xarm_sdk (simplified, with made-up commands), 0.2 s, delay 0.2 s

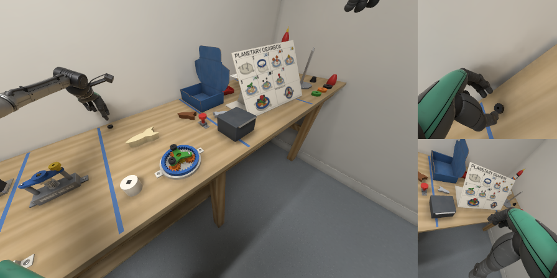R 519 -139 389, 1 0 -100, 99 16 1, 96, tips 15 -12 123, 21 106 124, 4 106 125, -13 107 122, -28 104 102. L 627 658 71, -1 1 -100, -66 -75 0, 35, tips 15 -21 124, 24 -72 125, 6 -71 125, -10 -40 66, -22 -39 59. Base. Camera 203 26 385, 72 23 -66, 25 -97 -7
right.set_servo_cartesian([518.7, -139.3, 388.9, 179.6, -0.2, 99.1])
right.set_gripper_position(850)
right.move_thumb(15.0, -12.0, 123.1)
right.move_index(21.1, 105.6, 124.2)
right.move_middle(4.0, 106.3, 125.3)
right.move_ring(-12.5, 106.7, 121.6)
right.move_little(-28.1, 104.4, 102.2)
left.set_servo_cartesian([626.8, 658.2, 71.4, -179.8, 0.8, -41.2])
left.set_gripper_position(314)
left.move_thumb(14.7, -21.2, 124.3)
left.move_index(23.8, -71.8, 125.3)
left.move_middle(6.0, -71.4, 125.4)
left.move_ring(-9.5, -40.3, 65.8)
left.move_little(-21.5, -39.0, 59.1)
base.move(0.0, 0.0, 0.0)

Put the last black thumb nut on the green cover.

right.set_servo_cartesian([520.5, -141.4, 387.5, 179.7, -0.3, 99.0])
left.set_servo_cartesian([628.1, 656.6, 71.3, -179.8, 0.9, -41.3])
left.move_thumb(14.7, -20.9, 124.2)
left.move_index(24.1, -71.5, 125.3)
left.move_middle(6.2, -70.9, 125.4)
left.move_ring(-9.5, -40.3, 65.7)
left.move_little(-21.2, -39.1, 58.7)
base.move(0.1, -0.2, 0.0)
